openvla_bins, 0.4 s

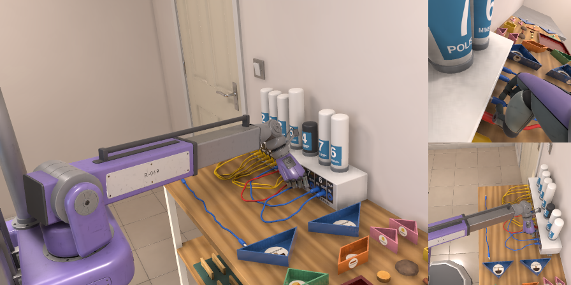R 308 154 1477, 30 72 62, 37 51 -78, 0, tips 16 37 105, 19 57 103, 7 32 70, -8 29 64, -17 31 56. Base. Camera 767, -11 -92 -38

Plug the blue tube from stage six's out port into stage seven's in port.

128 128 127 128 128 128 0 128 118 133 127 137 132 128 128 128 128 128 128 128 128 128 128 128 128
